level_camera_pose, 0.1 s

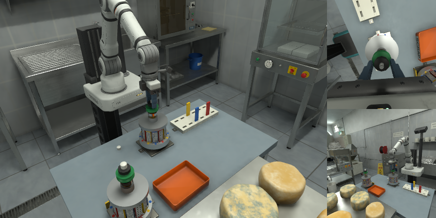R -73 534 884, 0 100 1, 45 1 -89, 46. Base. Camera 777, -2 54 84, 100 4 0
R482634471500600501545501411046 B500500500

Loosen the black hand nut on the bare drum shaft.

R482634471500600501494501400046
